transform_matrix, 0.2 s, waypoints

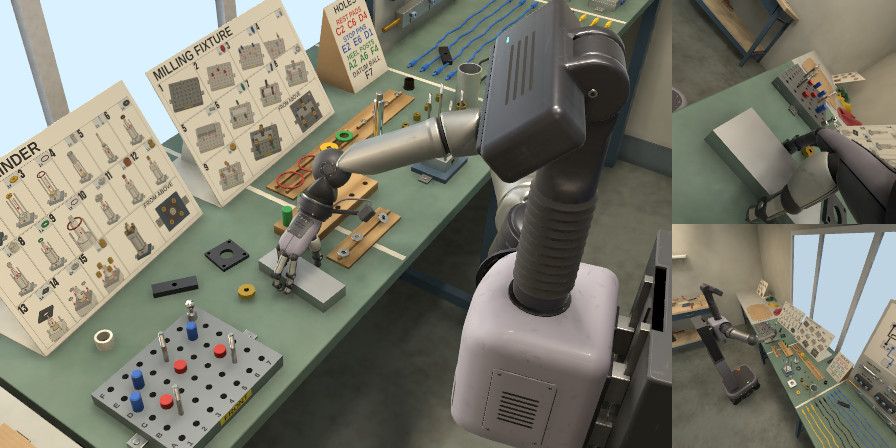R 457 -263 860, 1 0 -100, 37 93 0, 75, tips 13 -5 104, 19 81 107, 5 84 105, -8 34 55. Base. Camera 54 645 1819, 26 -72 -65, -94 -34 -1
matrix: -0.928 0.374 0.009 0.457 0.374 0.928 -0.002 -0.263 -0.009 0.002 -1.000 0.860; gripper: 0.075; thumb: 0.013 -0.005 0.104; index: 0.019 0.081 0.107; middle: 0.005 0.084 0.105; ring: -0.008 0.034 0.055
base: 0.000 0.000 0.000

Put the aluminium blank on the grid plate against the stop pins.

matrix: -0.924 0.383 0.003 0.457 0.383 0.924 0.003 -0.263 -0.001 0.004 -1.000 0.860; gripper: 0.067; thumb: 0.013 0.000 0.104; index: 0.020 0.084 0.105; middle: 0.005 0.079 0.105
